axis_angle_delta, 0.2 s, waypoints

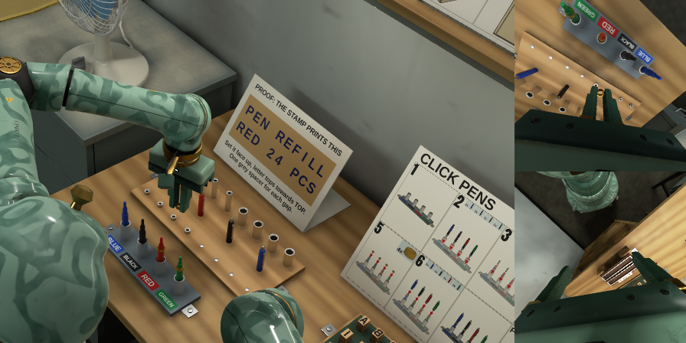R 349 6 244, 0 0 -100, 0 100 0, 110. L 339 528 119, 0 1 -100, -77 64 1, 12. Base. Camera 166 -478 1159, 22 70 -68, 97 -21 10

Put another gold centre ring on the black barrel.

right position: 0.0 0.0 0.0; rotation: 0.38 -0.92 0.07 0.1
left position: -4.3 -1.8 2.0; rotation: -0.75 0.66 0.03 0.6; gripper: 0.9
base: 0.0 0.0 0.0
